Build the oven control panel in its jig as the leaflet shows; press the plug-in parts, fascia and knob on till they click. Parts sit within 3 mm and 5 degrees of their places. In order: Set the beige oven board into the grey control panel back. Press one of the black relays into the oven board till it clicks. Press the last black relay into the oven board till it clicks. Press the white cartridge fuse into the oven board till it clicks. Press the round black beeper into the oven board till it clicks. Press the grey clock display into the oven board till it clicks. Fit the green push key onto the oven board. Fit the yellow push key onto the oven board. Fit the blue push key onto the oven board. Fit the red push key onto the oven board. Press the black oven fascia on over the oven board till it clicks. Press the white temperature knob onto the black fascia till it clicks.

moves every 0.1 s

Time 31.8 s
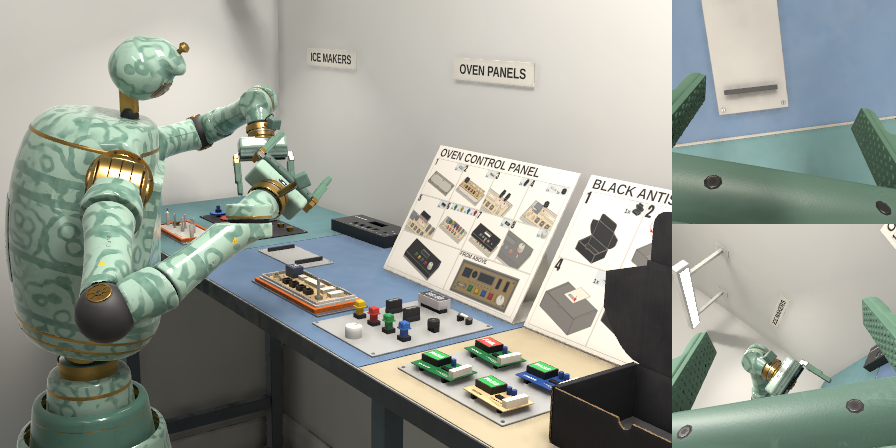C513 R483561674534468588575566495110e412606581 L459597768510591459403500477110e411572842

R456502541479472486500e535488501
R461513532475475489500e532485501
R467522523472479491500e529481501
R475528513469484493500e526478500
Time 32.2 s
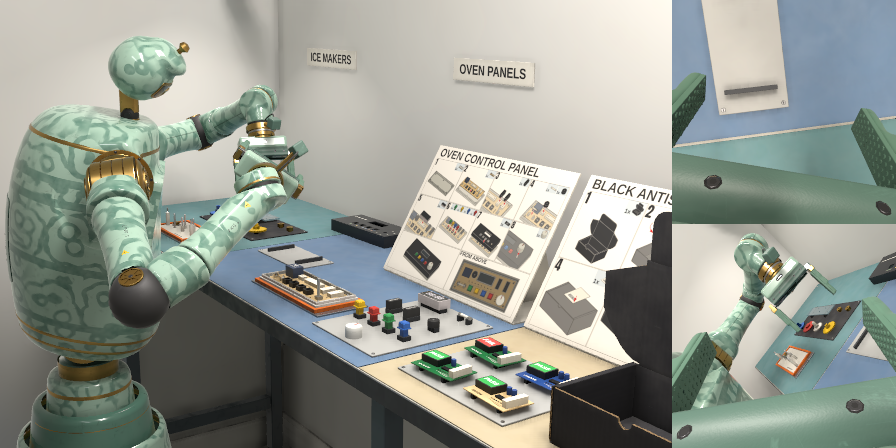C513 R469568686500500600584554500110e425600581 L459597768510591459403500477110e411571842

R484532504467489494500e523477500
R493533495466494496500e519475499
R501531486466499497500e515475498
R508528479467504498500e512475498
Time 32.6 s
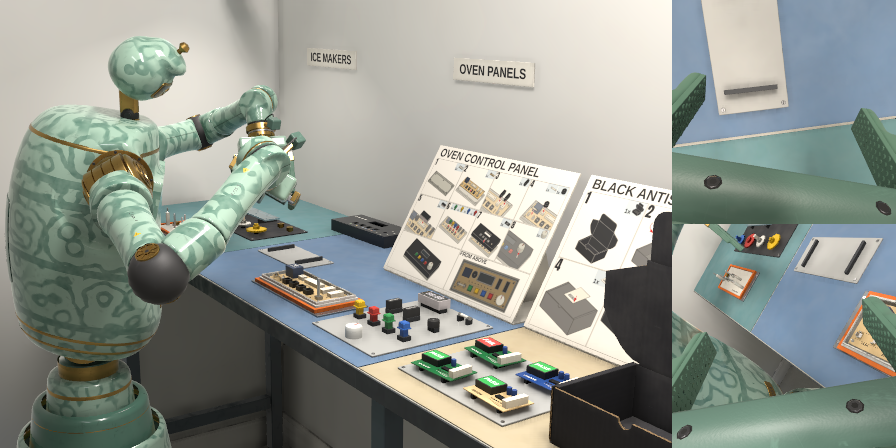C513 R467581682496546589587546480110e433591581 L459597768510591459403500477110e411572842

R514524473469509498500e508476498
R517518468471513498500e505477498
R518512465473516499500
R519507463476519499500
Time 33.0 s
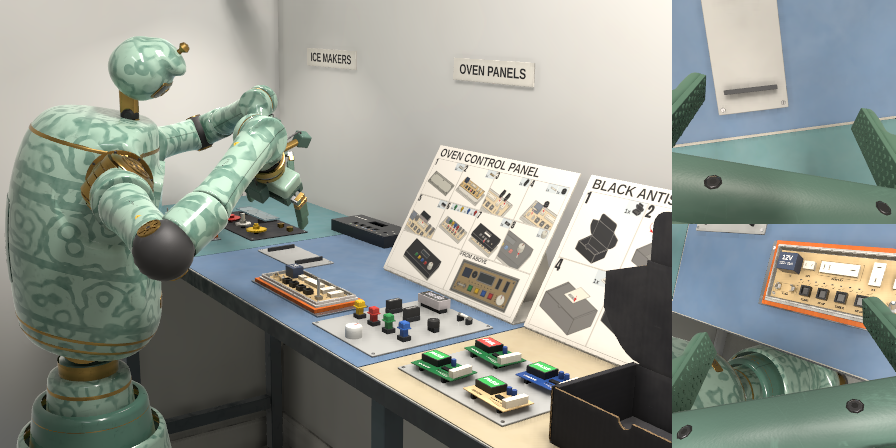C513 R474588668511577563579531448110e435581580 L459597768510591459403500477110e411572842

R518502462479521499500
R516498462482521499500e497483497
R514495463485522499500e496485497
R511493465487522498500e496486498
